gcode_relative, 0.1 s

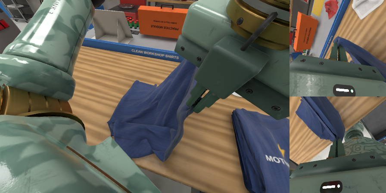R 280 70 1188, 9 15 -98, -8 -98 -16, 3. L 653 219 1162, 69 18 -70, -55 -51 -67, 4. Base. Head 43 49. Camera 139 54 1333, 48 45 -75, 68 -73 0

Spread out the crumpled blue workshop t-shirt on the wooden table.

T1 G91 G1 X-0.4 Y-0.1 Z7.0 A0.2 B-0.2 C0.0 S0.0
T2 G91 G1 X-0.2 Y0.3 Z7.2 A0.1 B-0.1 C0.0 S2.3
